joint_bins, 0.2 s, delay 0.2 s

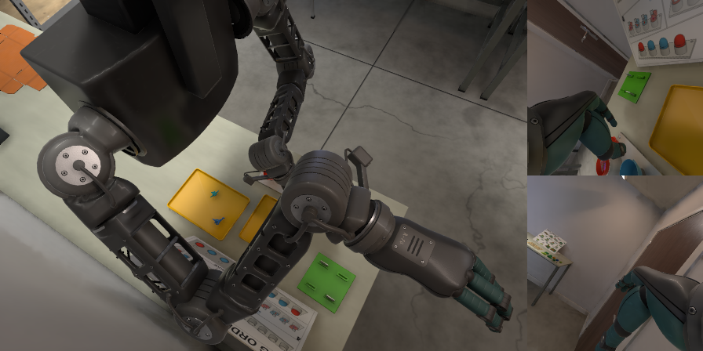R joints 48 13 -26 121 3 -98 30, 587 -119 521, 50 1 -87, 87 0 50, 96, tips 15 -12 123, 21 106 124, 4 106 125, -13 107 122. L joints 7 26 -66 127 -21 -89 37, 316 38 109, 12 29 -95, -91 41 1, 20, tips 15 -22 124, 15 -71 125, 6 -43 74, -10 -40 66. Torso joints 468. Base. Camera 454 -290 995, -29 35 -89, 84 53 -7

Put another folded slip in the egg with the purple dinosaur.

128 128 128 128 128 128 128 255 128 128 128 128 128 128 128 128 128 128 128 128 131 112 146 99 152 163 146 54 128 128 128 128 128 128 128 128 128 128 128 128 128 128 128 128
